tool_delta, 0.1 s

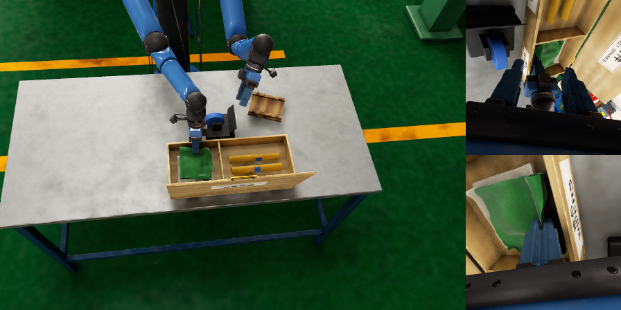R -44 1395 783, 0 93 -37, 0 37 93, 4. L 128 1233 918, -28 78 -56, 14 -55 -82, 53. Base. Camera 2312, 7 88 48, 100 -8 0

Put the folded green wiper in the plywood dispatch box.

R499499501500500500515 L500500500 B500500500
